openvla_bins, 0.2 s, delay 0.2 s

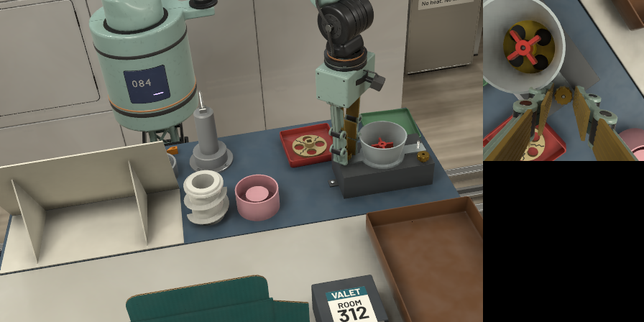R 245 -27 1487, 10 77 63, -61 55 -57, 33. Camera 1037, -10 -77 -63

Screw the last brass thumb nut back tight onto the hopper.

131 105 109 127 122 124 48
